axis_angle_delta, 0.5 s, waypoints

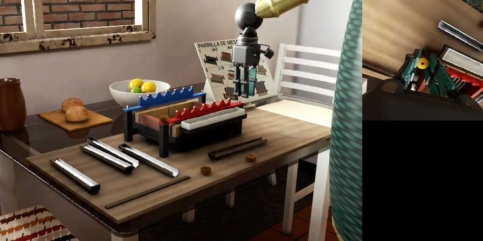R 678 -438 183, 0 0 -100, 0 100 0, 23. Base. Camera -76 756 515, 62 -73 -30, -76 -65 2

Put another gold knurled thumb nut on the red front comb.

position: 1.1 0.8 -0.3; rotation: 0.02 -0.01 1.00 11.4; gripper: 0.0
base: 0.0 0.0 0.0
